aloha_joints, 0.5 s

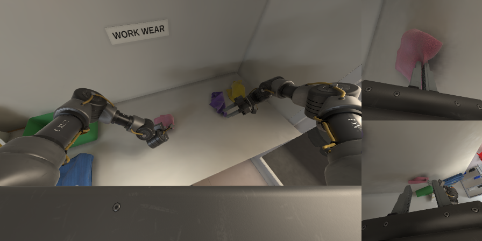R joints 77 37 -113 52 -44 60 30, 579 -287 152, -14 77 -62, -99 -7 14, 45. L joints 71 16 -129 100 -19 -67 -100, 529 108 48, 71 -8 -70, -67 -39 -63, 5. Torso joints 843. Base. Head 0 56. Camera 122 0 747, 56 0 -83, 0 -100 0
[1.241, 0.280, -2.260, 1.745, -0.335, -1.167, -1.754, 0.04, 1.350, 0.643, -1.971, 0.909, -0.765, 1.054, 0.517, 0.41, 0.843, 0.000, 0.000, 0.000, -0.001, 0.977]

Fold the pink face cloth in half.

[1.199, 0.206, -2.331, 1.718, -0.277, -1.276, -1.749, 0.00, 1.350, 0.643, -1.971, 0.910, -0.765, 1.054, 0.517, 0.41, 0.843, 0.000, 0.000, 0.000, 0.000, 0.976]
